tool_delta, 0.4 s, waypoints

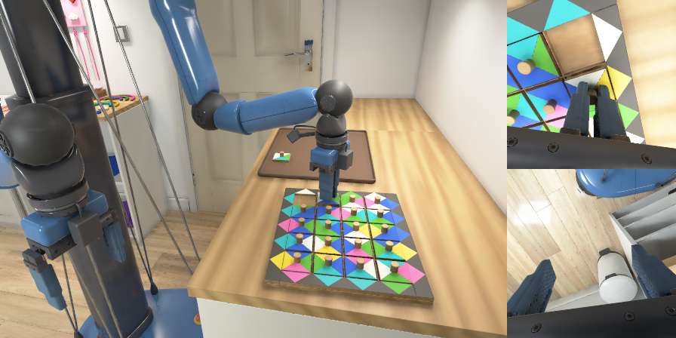R -266 346 373, 0 100 0, 49 0 87, 94. L 155 395 659, 0 100 1, 65 -1 76, 12. Base. Camera 430, -2 44 90, 100 5 0

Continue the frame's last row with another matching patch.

R500500500 L500500505500500500495 B500500500
